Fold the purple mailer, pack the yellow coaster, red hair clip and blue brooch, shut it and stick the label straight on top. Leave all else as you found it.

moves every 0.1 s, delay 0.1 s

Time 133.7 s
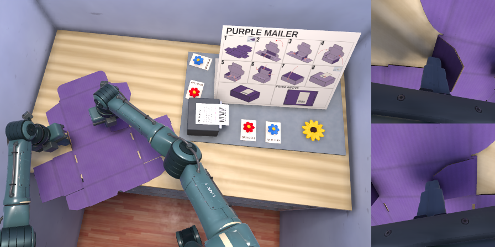C572 R426755330478597489588524541000e494689287 L395754316523597510588475541000e391699235

R498493501501500499540 L500496502500500501540
R503481503502500496540 L494479501499500504540
R507472507503500494540 L490470501497500507540
R509472507503500492540 L489471498496500508540
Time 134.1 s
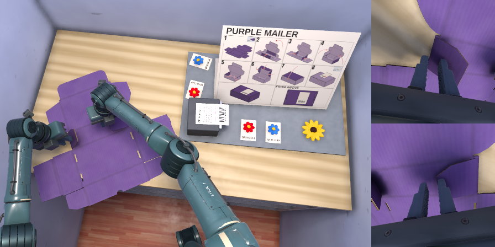C572 R426750331481598491589521541022e494688287 L394749316520598509589478541023e390697236

R510477507502500489536 L488476496494500508535
R511484507501500488500 L486483495492500509500
R512492506501500489500 L488492495492500509500
R512501503501499491500 L490501494493500507500
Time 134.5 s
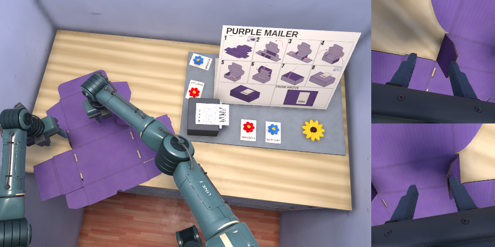C572 R431741334496600494591506541058e491681289 L389741315507600500591493542059e389692239

R510513500501500494500 L493513493
R507521498 L496521493499500501500
R504517498 L499517495
R501507500 L500507499
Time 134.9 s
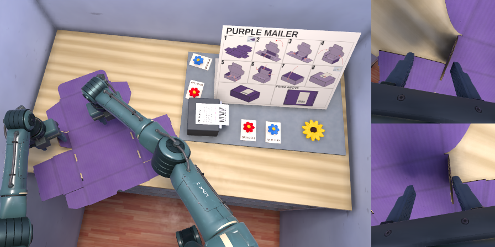C572 R434747334503600495591499542062e489681287 L386746312503600495591499542062e390691240

R500501500 Le497497500
L500500500
hold
R503500501500500500460 L503500501499500500460
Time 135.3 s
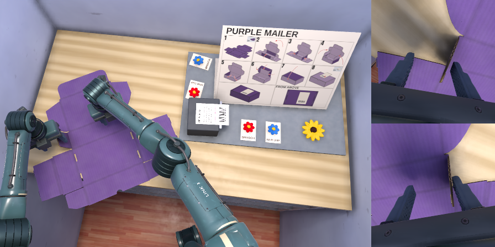C572 R435747334503600495591499542062e489682287 L386747312503600496591499542062e389691239

R517500504498502500460 L515501507498502500460
R530500507497504499460e530506514 L527501514497504499460
R526500506497503499460 L522500512498504499460
R511500502499501500461 L509499505499502499460
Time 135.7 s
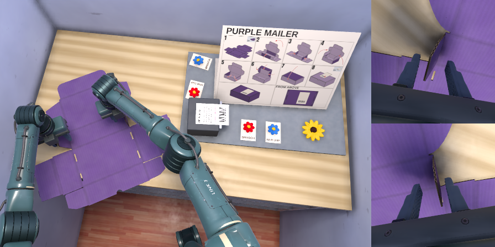C572 R443747336503600493592500538035e495683290 L394747316503600492592500539038e395688244

L499501500500500500466
hold
hold
hold
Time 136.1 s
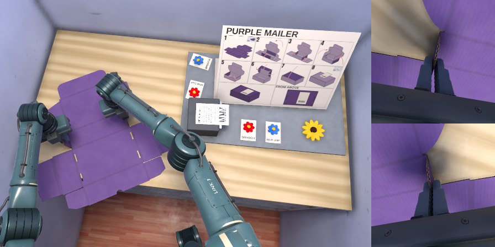C572 R443747336503600492592500538003e498684291 L394747316503600492592500538004e398686246

R501500501500500499500
R499500500 L497500498
R493500496502500500500 L491500495501500501500
R486499491504501501500 L484499491504500502500
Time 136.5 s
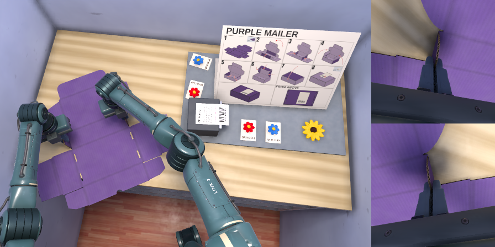C572 R443747336503600492592500538002e498684291 L394747316504600492592499538002e397686245

R485499488507501502500 L483499487507500504500
R489498487511500504500 L487498486511500505500
R497498489516500506500 L495498487516500507500
R503498490520500508500 L500499488520500509500
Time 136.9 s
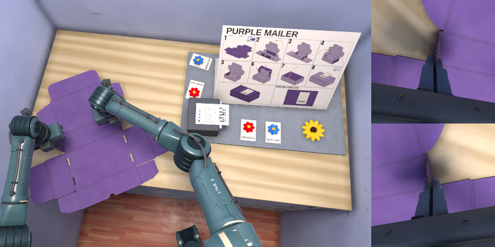C572 R437747331498600505592500538002e502688291 L388746311499600505592499538002e388696235

R506499489523501509500 L503500488523500511500
R507500488527501510500 L504502487527500513500
R507503487528501510500 L505504486528501513500
R508507485520500508500 L506508483521501510500
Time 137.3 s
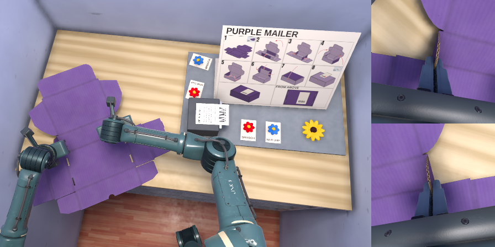C572 R439745326484590540593500538002e520696291 L390745307484590540592499538002e379709216

R508513483511500504500e518511493 L507514482511500505500
R508519483 L507520482502500502500
R508525483 L507527482
R508529484 L506530483
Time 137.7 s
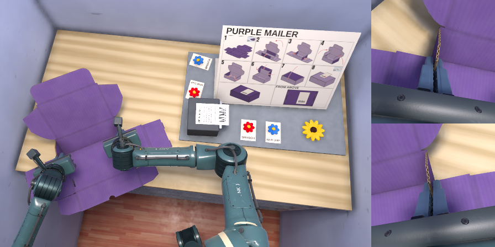C572 R442748319477580556592500538003e529702288 L393747299478580556592499539003e377716200

R507529487495500498500 L505529485
R505526491491500497500 L504524488
R504524494486501494500 L503519491
R502522497480501492500 L502513494
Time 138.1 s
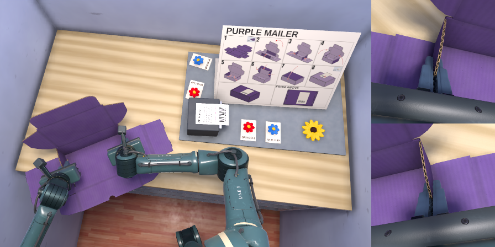C572 R444754315479583551592500538003e531704286 L395753295478580556592498539003e378718196

R502521500479500492500 L501510497
R501517501485500495500 L500508499
hold
hold
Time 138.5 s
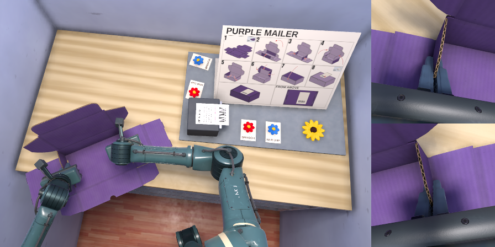C572 R444756314486593535593500538003e526703287 L395754294479581554592499538002e378718195

R501515502 L499502502500500500500
hold
hold
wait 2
L499502502499500500523
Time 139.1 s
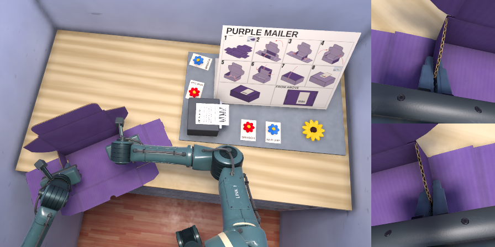C572 R444757314486593534593500538003e526703287 L395754294479581555592498538002e378718195

hold
hold
hold
hold
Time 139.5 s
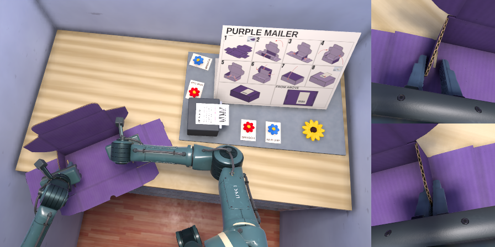C572 R444757314486593534593500538002e526703287 L395754294479581554592499538025e378718196

hold
L502492496496500499500
L506475488491499497500
L510463482489499496475
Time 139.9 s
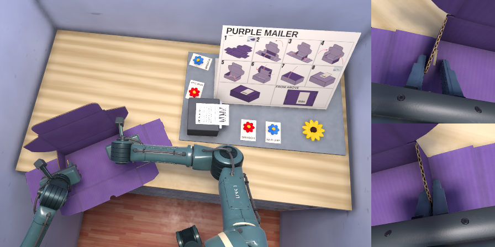C572 R444757314486593534593500538002e526703287 L395752293479583551592499538025e378718196

L514463479490500496500
L521476477497506497500
L530494475507515499500
L538509473514521501500
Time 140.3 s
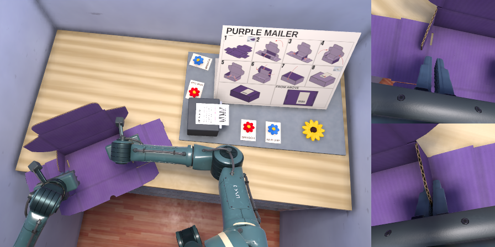C572 R444757314486593534593500538002e526703287 L403739283486588546594498533002e376716198

L543514472517522502500
L545516472518523501500
L545517472518523501500e495495450
L542518474517522501500
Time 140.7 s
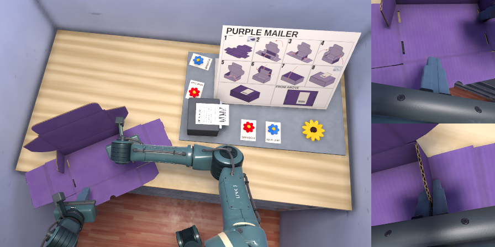C572 R444757314486593534593500538002e526703287 L420744271502573568600496501000e374717178

L541521476516521501500
L535525482512517501500
L526531491506509500500
L516532503
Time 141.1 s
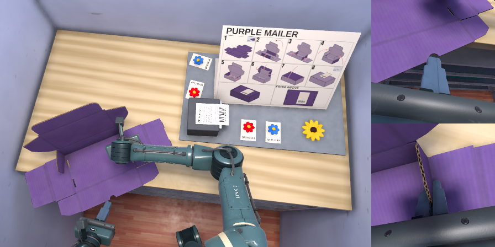C572 R444757314486593534593500538002e526703287 L436753261520558579597500475000e375716162

L508527515
L502516521
L498503522
L498489517
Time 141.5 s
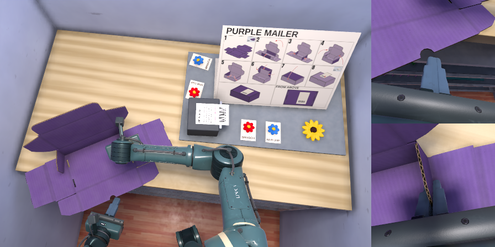C572 R444757314486593534593500538002e526703287 L439762267521557579597500475000e381721164

L499477511
L500471512
L499470518e493497522
L498473526e494498527
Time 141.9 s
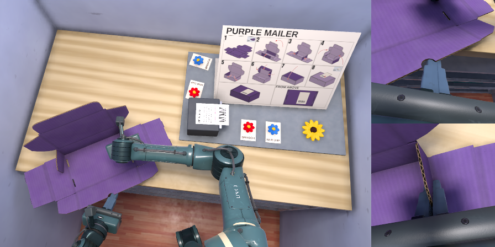C572 R444757315485593533592501538002e527703287 L439751272521558579597500475000e378720172

L496477532e496498530
L493484536e498498530
L491493537e499498529
L490502536e500498525
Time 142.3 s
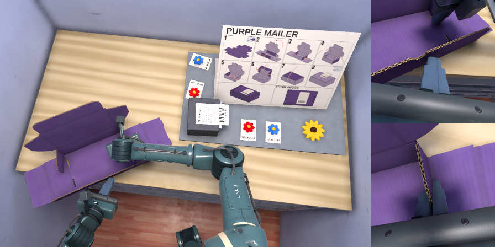C572 R444757315485593533592502538002e527703287 L437745283521558579597500475000e377720181

L490510533e501498520
L490515528e503499515
L492519521e504501509
R501515496497499499500 L495518515e504503506
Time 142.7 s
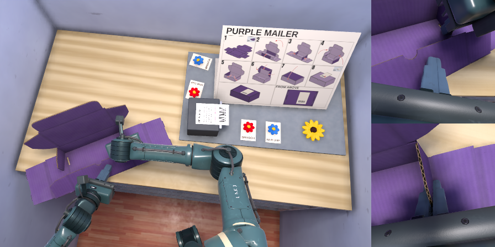C572 R444756315487593534593500537003e526702287 L433749293521557579597499474000e377719189

R500515495 L496516511e504503505
L498508504e502502501
L500493494e498499496
L502484479e493497487
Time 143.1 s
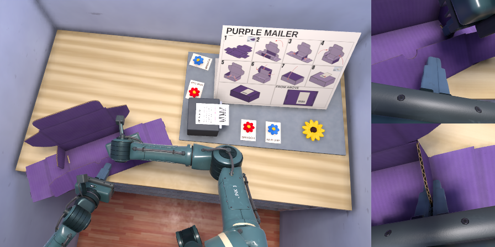C572 R444757316487593535593499536003e526703287 L433749294521557580597500474000e377719189

L502484464e491496474
L500491455e491495463
L499497451e491492457
L494502456494502502540e483484472
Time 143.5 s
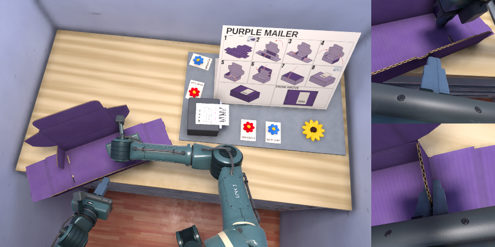C572 R444757316487593535593499536003e526703288 L434743278521557579597500475000e374718180

L486507468483507507540e475476501
L478511477473511511540e472472523
L474514481469513513540e477473532
L472515481467513514534
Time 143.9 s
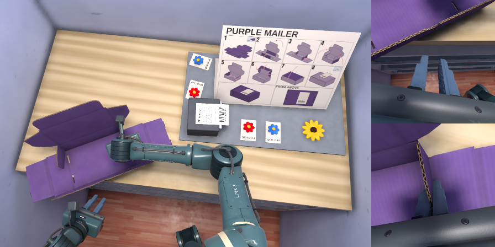C572 R444757316487593535593499536003e526703288 L428746265521578559593502464023e365709176

L471515481467513514500
L478511486474510510500
L488505494486506505500
L497502499
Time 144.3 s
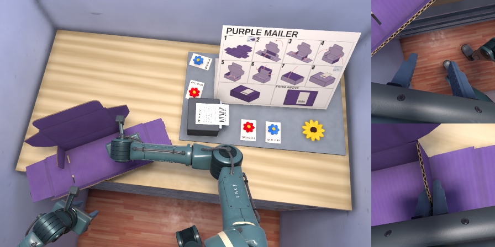C572 R444757316487593535593499536003e526703287 L418751258513597522586500448052e360702188

hold
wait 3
L499501502
hold
L499501502
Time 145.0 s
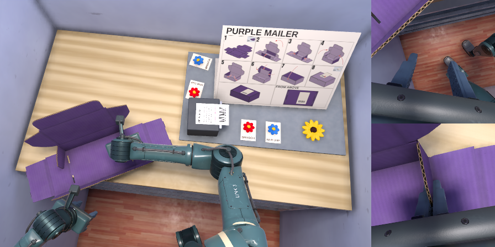C572 R444757316487593535593499536003e526703287 L418751258513597521585500447052e361702190

hold
hold
L486506506500490500500
L472511510500481500500
L465511511500485500500
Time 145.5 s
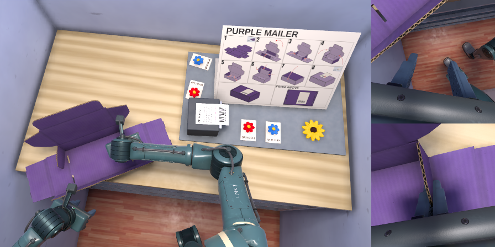C572 R444757316487593535593499536003e526703288 L412753260510597522591500459052e360702188

L465507513
L468503518500501500500
L474502524500506500500
L484501527500518500500
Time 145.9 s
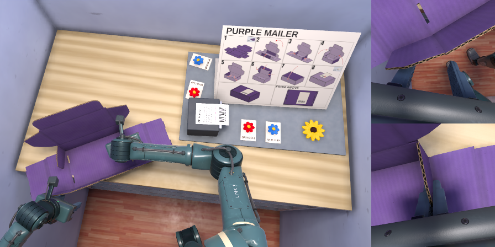C572 R444757316487593535593499536003e526703287 L401755265509597522593500462052e358699187

L492500528499531500500
L499500522499537500500
L504500515500538500500
L510498511500536500500
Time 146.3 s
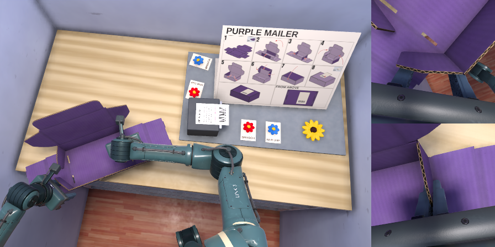C572 R444757316487593535593499536003e526703287 L398755275518597516569500427052e359698195

L516496510500531500460
L524493508500520500460
L528491505499510500460
L524492504499503502460
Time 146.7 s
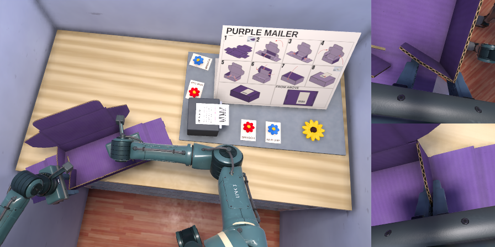C572 R444756316487593534593500537003e526703288 L405753278522597509537500407038e361697203

R499515495 L513496504498500505466
L506497504498500506500
L504496506498500506500
L503497505499499504500
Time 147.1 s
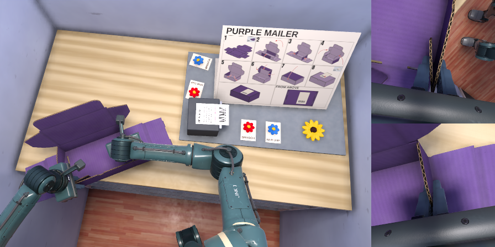C572 R444757315487593534593500536003e526703288 L411751278516599505535499406009e364697209

hold
L502500506502500500500
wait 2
L507498508502501500533
L513495511
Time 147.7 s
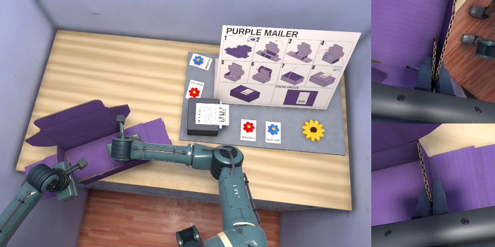C572 R444757316486593534593501536003e526703287 L411750278513599503536498407007e365697211

L521488515
L520482511
L513470506
L504464500501497500525e494485506
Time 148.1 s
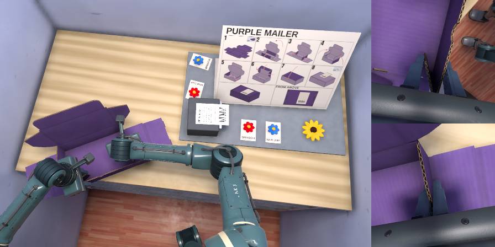C572 R444757316487593534593500536003e526703288 L418745282513599505535500406035e368696217

L495470497504485498500
L489484496508472497500
L486496497511464496500
L485499498513461496500
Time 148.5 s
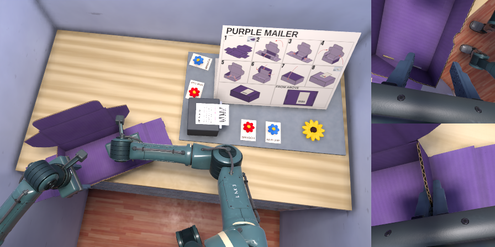C572 R444757316487593534593499536003e526703288 L416733281513598517559506420060e363694211

L484500498513460496500
L484500498513460496500
L484500499512460496500
L484500499513460496500
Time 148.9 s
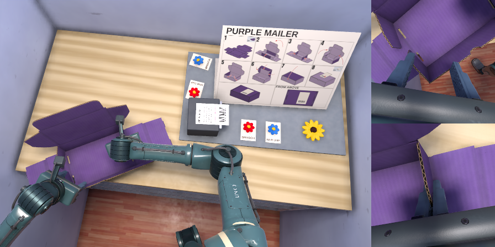C572 R444757316487593534593499536003e526703288 L410733280504593537591512460060e361697203

L485502499513460496500
L486505500513463496500
L488516506511474496500
L489529512510486497500
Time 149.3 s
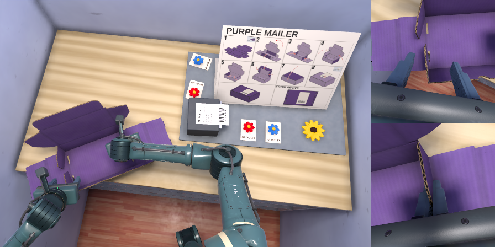C572 R444757316487593534593499536003e526703288 L404734279483585550597507521060e365705196

L491537516509492498500
L492536516509494499500
L492530519507496499500
L491522521504498500500
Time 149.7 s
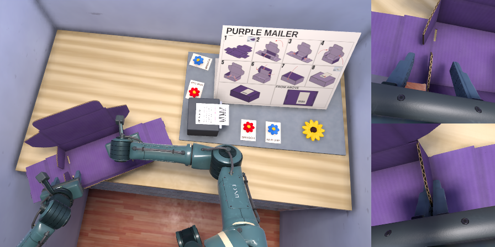C572 R444757315487593534593499536003e526703288 L401746285478579558594501534060e368710192

L491515524
L491510524e504499514
L493507519500500499500e502497512
L495508513500500499460
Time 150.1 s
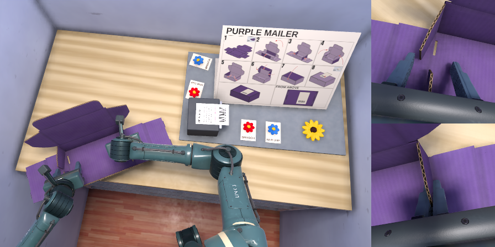C572 R444757315487593534593499536003e526703288 L397753294477577560594500535060e370712196

L497506507500500500460
L499505503500500500460
L499505502500500500460
L499505502500500500460
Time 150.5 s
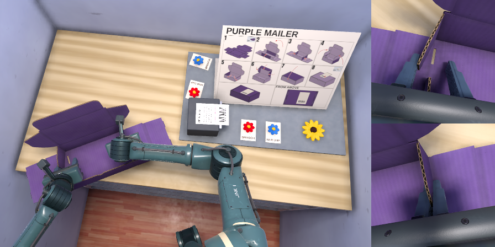C572 R444757315487593534593499536003e526702287 L396753297478577560593499536036e371711198

hold
hold
hold
hold
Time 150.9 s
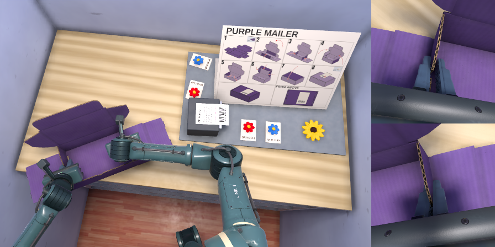C572 R444757315487593534593499536003e526702287 L396753297478577560593499536006e371711198

hold
hold
hold
R499501501500500500500
hold
